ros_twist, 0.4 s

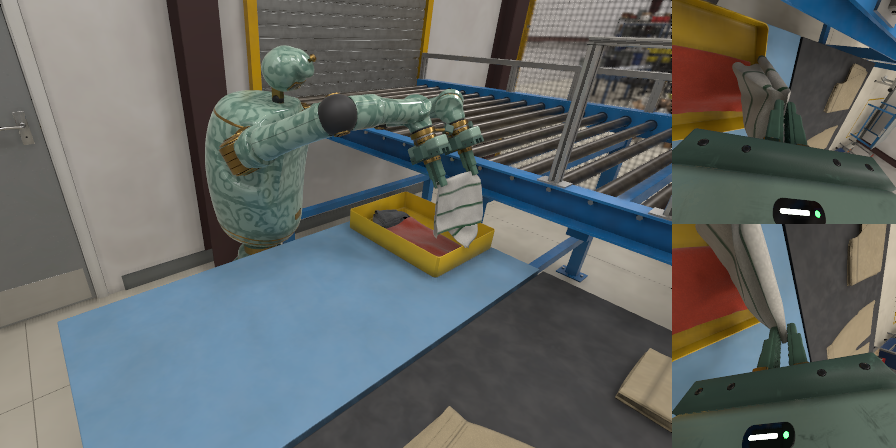R 621 -125 277, 45 -28 -85, 65 -55 53, 11. L 713 -9 281, 45 -27 -85, 66 -54 52, 4. Base. Camera 569 -1158 655, -20 86 -46, 97 24 3

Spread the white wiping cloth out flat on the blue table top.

right_twist: {linear: {x: -0.091, y: 0.087, z: 0.148}, angular: {x: 0.23, y: 0.11, z: -0.23}}
right_gripper: {position: 0.006}
left_twist: {linear: {x: -0.065, y: 0.058, z: 0.151}, angular: {x: 0.24, y: 0.13, z: -0.23}}
left_gripper: {position: 0.000}
cmd_vel: {linear: {x: 0.000, y: 0.000}, angular: {z: 0.000}}
